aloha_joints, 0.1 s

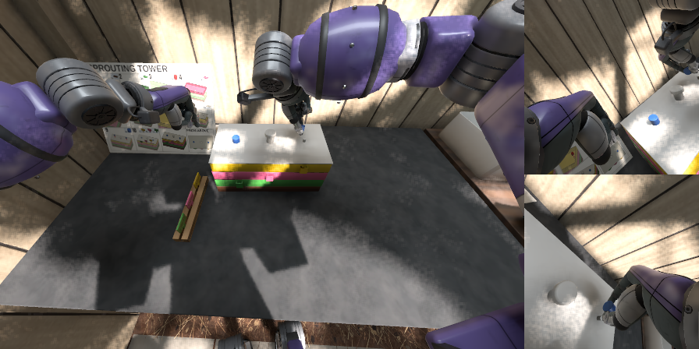R joints 128 35 -103 101 59 -103 81, 550 -207 181, -19 -37 -91, 90 -43 -1, 7, tips 15 31 124, 16 61 125, 7 44 63, -10 42 56. L joints 105 50 -75 111 54 -48 42, 585 74 209, 24 -24 -94, -83 45 -33, 0, tips 21 -44 80, 17 -48 125, 6 -44 74, -10 -40 66. Torso joints 405. Base. Camera 170 -15 479, 61 -13 -78, -21 -98 0
[1.830, 0.868, -1.309, 1.941, 0.936, -0.837, 0.742, 0.00, 0.021, -0.044, 0.080, 0.017, -0.048, 0.125, 0.006, -0.044, 0.074, -0.010, -0.040, 0.066, 2.237, 0.609, -1.804, 1.767, 1.036, -1.792, 1.406, 0.07, 0.015, 0.031, 0.124, 0.016, 0.061, 0.125, 0.007, 0.044, 0.063, -0.010, 0.042, 0.056, 0.405, 0.000, 0.000, 0.000]

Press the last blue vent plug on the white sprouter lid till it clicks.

[1.829, 0.869, -1.310, 1.941, 0.936, -0.837, 0.741, 0.00, 0.021, -0.044, 0.080, 0.017, -0.047, 0.125, 0.006, -0.043, 0.075, -0.010, -0.040, 0.066, 2.232, 0.709, -1.743, 1.831, 1.057, -1.708, 1.410, 0.00, 0.017, 0.048, 0.118, 0.018, 0.045, 0.119, 0.007, 0.044, 0.063, -0.010, 0.042, 0.056, 0.405, 0.000, 0.000, 0.000]
